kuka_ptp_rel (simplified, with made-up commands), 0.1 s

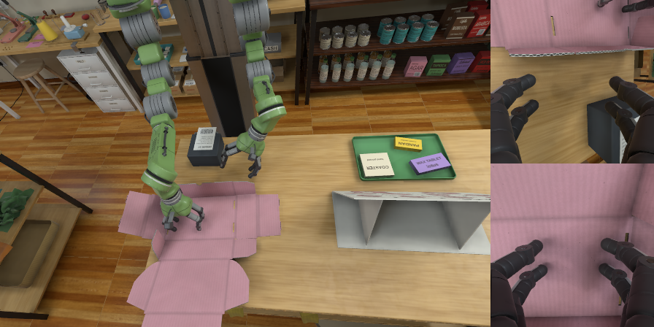R joints -16 32 43 27 34 -112 139, 665 -44 22, 18 1 -98, 5 -100 0, 70, tips 18 -43 146, 18 43 146, -18 43 147, -18 -42 147. L joints 10 -39 92 61 79 -127 134, 478 129 81, 25 -52 -82, -10 -86 51, 90, tips 18 53 147, 18 -53 147, -18 -53 147, -18 53 147. Torso joints 647. Base. Camera 956 289 829, -54 -15 -83, -5 99 -14

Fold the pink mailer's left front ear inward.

R: GRIP(70.4)
R: SET_ring({ring_x 0.0, ring_y -1.2, ring_z 0.3})
L: PTP_REL {A1 -0.25, A2 2.90, A3 -1.11, A4 -2.18, A5 -0.56, A6 0.74, A7 -0.49}
